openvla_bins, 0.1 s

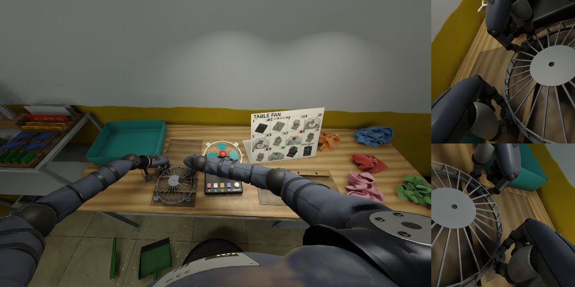R -130 150 810, 7 58 81, -69 -56 46, 6, tips 13 31 124, 16 60 125, 6 44 70, -10 40 62, -21 40 56. L -287 147 812, -6 59 81, -73 53 -44, 6, tips 14 -31 124, 17 -60 125, 6 -44 70, -10 -40 62, -21 -40 56. Camera 752, 0 -64 -77

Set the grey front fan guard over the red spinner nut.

128 127 127 128 128 128 0 128 128 128 128 128 128 128 128 128 128 128 128 128 128 128 128 127 127 128 128 128 0 128 128 128 128 128 128 128 128 127 128 128 127 128 128 128
